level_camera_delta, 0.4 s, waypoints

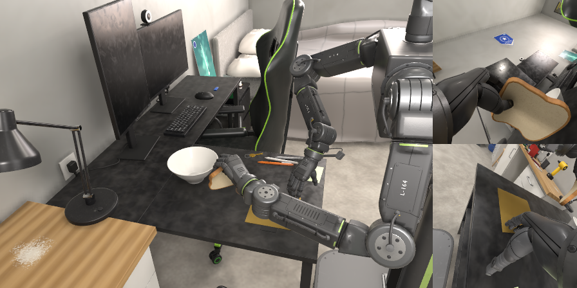R 255 754 897, 8 100 2, -80 8 -59, 81, tips 13 -10 103, 18 89 104, 4 90 105, -11 90 102, -24 88 86. L -20 587 830, -54 49 68, 20 86 -46, 9, tips 12 -27 104, 18 -49 105, 3 -49 105, -11 -44 102, -23 -46 92. Camera 772, -4 52 85, 100 7 0

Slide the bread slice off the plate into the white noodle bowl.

R501506500501500497500t500500500m501502501 L417495633494492510499t500499500i500500500m500499500r500500500l500500500
